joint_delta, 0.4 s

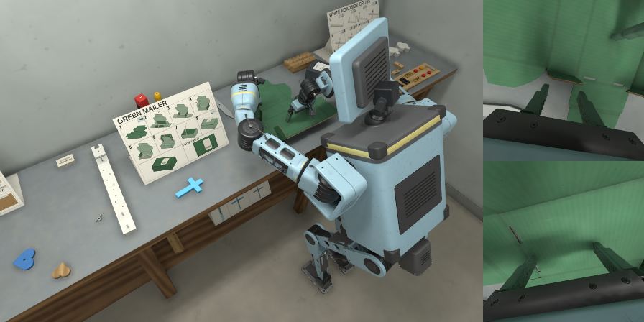R joints 123 21 -91 99 -102 87 -100, 539 -52 17, 23 -1 -97, 3 100 0, 109. L joints 126 22 -88 60 -78 91 -54, 642 142 61, -6 -19 -98, -100 5 5, 55. Torso joints 331. Base. Camera -228 816 1053, 51 -35 -78, -57 -82 0

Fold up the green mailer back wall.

R489493486493496497488501 L515350452294477593455555 B500500500
